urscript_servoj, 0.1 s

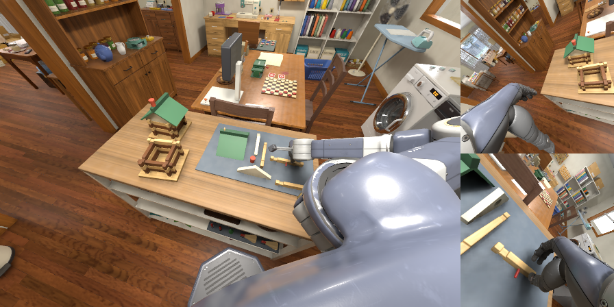R joints 92 93 -130 110 25 -55 94, 350 -507 61, -8 -19 -98, 74 -67 7, 23, tips 15 28 124, 24 65 125, 6 66 126, -10 40 66, -22 39 59. L joints 61 94 -41 97 78 -107 30, 465 305 428, 0 0 -100, -100 0 0, 96, tips 15 12 123, 21 -106 124, 4 -106 125, -13 -107 122, -28 -104 102. Torso joints 630. Base. Head -28 51. Camera 99 -36 645, 55 -30 -78, -47 -88 0
servoj([1.6032, 1.6317, -2.2606, 1.9251, 0.4306, -0.9524, 1.6357]) # right
rq_move(194) # right
set_thumb([0.015, 0.028, 0.124]) # right
set_index([0.024, 0.065, 0.125]) # right
set_middle([0.006, 0.066, 0.126]) # right
set_ring([-0.010, 0.040, 0.066]) # right
set_little([-0.022, 0.039, 0.059]) # right
servoj([1.0624, 1.6479, -0.7198, 1.6904, 1.3646, -1.8698, 0.5188]) # left
rq_move(0) # left
set_thumb([0.015, 0.012, 0.123]) # left
set_index([0.021, -0.106, 0.124]) # left
set_middle([0.004, -0.106, 0.125]) # left
set_ring([-0.013, -0.107, 0.122]) # left
set_little([-0.028, -0.104, 0.102]) # left
set_torso([0.630])
set_base([0.000, 0.000, 0.0000])
set_head([-0.4929, 0.8947])

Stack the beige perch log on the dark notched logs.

servoj([1.6005, 1.6080, -2.2678, 1.9150, 0.4136, -0.9642, 1.6444]) # right
rq_move(193) # right
set_ring([-0.010, 0.041, 0.065]) # right
set_little([-0.021, 0.039, 0.059]) # right
set_base([0.000, 0.000, -0.0001])
set_head([-0.4908, 0.8934])
